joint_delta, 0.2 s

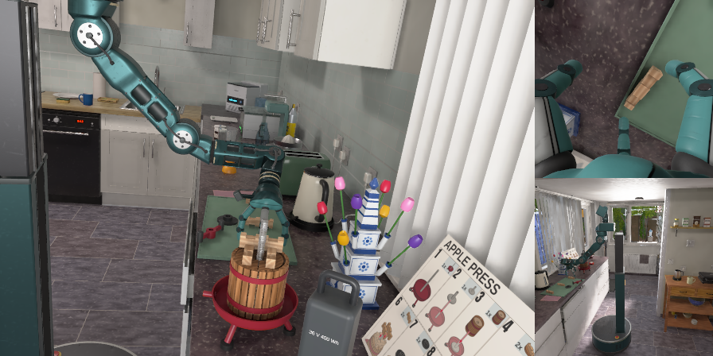R joints 12 39 50 -56 -96 -84, 525 -224 921, -10 -26 -96, 33 90 -28, 124, tips 0 -71 153, 61 35 153, -61 35 153. Torso joints 777. Base. Camera 167 -1250 1452, 31 90 -30, 95 -29 12

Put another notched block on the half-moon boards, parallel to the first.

R501516424503535549501t500500500i500500500m499500500 B500500500
